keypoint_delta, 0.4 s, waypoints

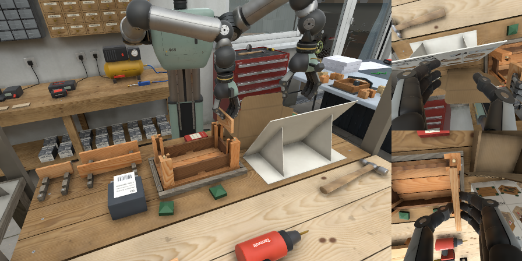R 106 406 793, 5 100 3, 94 -6 35, 6, tips 0 -12 144, 23 11 146, 0 11 146, -23 11 146. L 355 308 755, 0 100 0, -99 0 -10, 64, tips 0 42 145, 23 -40 147, 0 -40 147, -23 -40 147. Base. Camera 1498, -2 51 86, 100 4 0

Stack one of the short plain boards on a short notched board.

R501510501507499501496500496t500524486i500486494m500487494r500487494 L499500499t500500500i500500500m500500500r500500500 B500500500
